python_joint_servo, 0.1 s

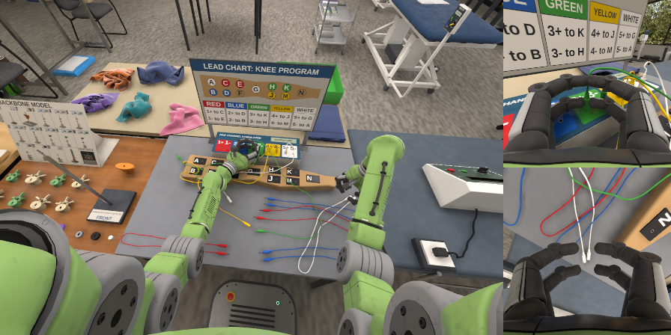R joints 15 -6 54 66 62 -150 8, 493 -311 871, 0 0 -100, 79 62 0, 20, tips 19 -18 131, 18 18 130, -18 18 130, -18 -17 130. L joints -1 3 23 50 124 -38 -18, 698 67 872, 86 -50 0, -50 -86 0, 0, tips 19 6 130, 18 -5 131, -18 -10 129, -18 10 129. Torso joints 702. Base. Camera 106 8 1538, 57 6 -82, 11 -99 0
right.servo_j([0.270, -0.105, 0.942, 1.143, 1.078, -2.615, 0.144])
right.gripper.move(0.020)
right.move_thumb(0.019, -0.018, 0.131)
right.move_index(0.018, 0.018, 0.130)
right.move_middle(-0.018, 0.018, 0.130)
right.move_ring(-0.018, -0.017, 0.130)
left.servo_j([-0.011, 0.045, 0.402, 0.874, 2.156, -0.663, -0.313])
left.gripper.move(0.000)
left.move_thumb(0.019, 0.006, 0.130)
left.move_index(0.018, -0.005, 0.131)
left.move_middle(-0.018, -0.010, 0.129)
left.move_ring(-0.018, 0.010, 0.129)
torso.move(0.702)
base.move(0.000, 0.000, 0.000)

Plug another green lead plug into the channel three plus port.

right.servo_j([0.271, -0.104, 0.940, 1.144, 1.077, -2.614, 0.143])
right.gripper.move(0.019)
right.move_index(0.018, 0.017, 0.130)
left.servo_j([-0.009, 0.055, 0.388, 0.868, 2.172, -0.669, -0.327])
left.move_thumb(0.019, 0.000, 0.124)
left.move_index(0.018, 0.007, 0.120)
left.move_middle(-0.018, 0.003, 0.121)
left.move_ring(-0.018, -0.002, 0.121)
